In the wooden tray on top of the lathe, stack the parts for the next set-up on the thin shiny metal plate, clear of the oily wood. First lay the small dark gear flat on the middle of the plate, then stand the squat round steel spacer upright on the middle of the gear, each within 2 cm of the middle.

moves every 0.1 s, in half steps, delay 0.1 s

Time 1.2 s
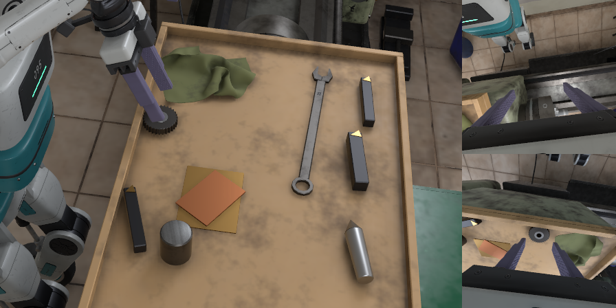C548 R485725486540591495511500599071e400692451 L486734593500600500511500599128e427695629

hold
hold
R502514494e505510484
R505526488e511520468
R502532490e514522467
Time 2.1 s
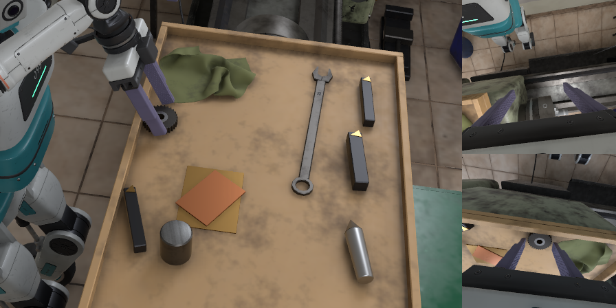C548 R486733484540591495511500599071e404698443 L486734593500600500511500599128e427695629

hold
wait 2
R500500500500500500479
hold
hold
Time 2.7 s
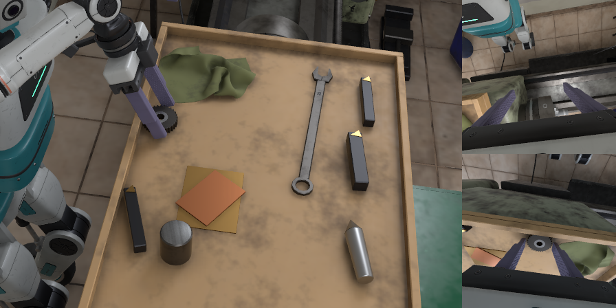C548 R486734484540592495511500599071e405699442 L486734593500600500511500599128e427694629

hold
hold
hold
R500490500
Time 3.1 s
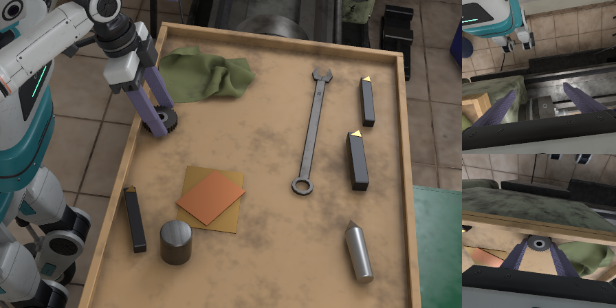C548 R486734484540591495511500599061e405699442 L486734593500600500511500599128e427694629

R500472500e512504503
R506454490e518504505
R517442471
R528452447
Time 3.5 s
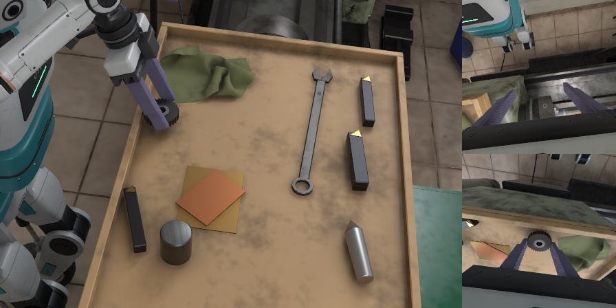C548 R487726481540592495511500599061e408699444 L486734593500600500511500599128e427695629

R542478424
R550496408
R552500404
R550500408e522514495
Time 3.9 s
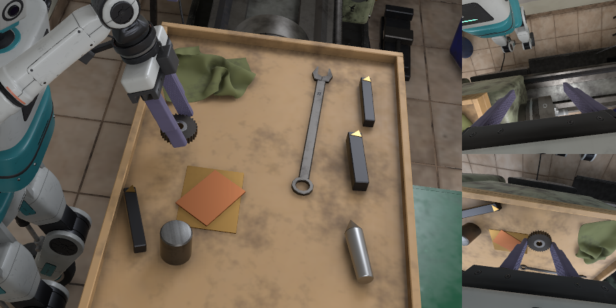C548 R496723465540592496511500599061e412702442 L486734592500600500511500599128e427695629

R548500414e524512501
R544504424498500498500e526514503
R537512438
R526518453
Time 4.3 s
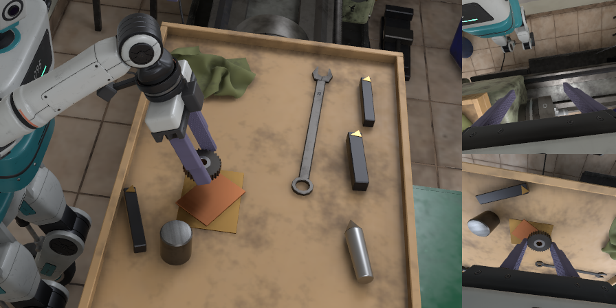C548 R507724447540592496511500599061e418705441 L486734593500600500511500599128e427695629

R517520469
R509514482
R502504494
R500500500
